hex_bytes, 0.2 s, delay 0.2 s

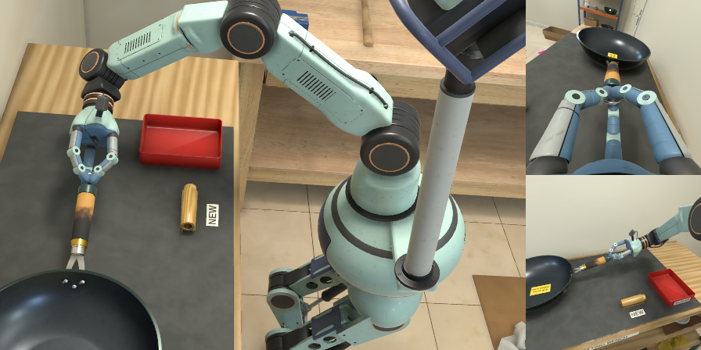R -210 963 883, 3 26 -96, -96 28 5, 1, tips 0 -8 145, 5 1 143, -10 6 148. Base. Camera 1102, 9 72 69, 99 -13 0

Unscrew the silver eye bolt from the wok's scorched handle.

7F67EF7FA7F67FA24CE30800800800800800800800800800800800800
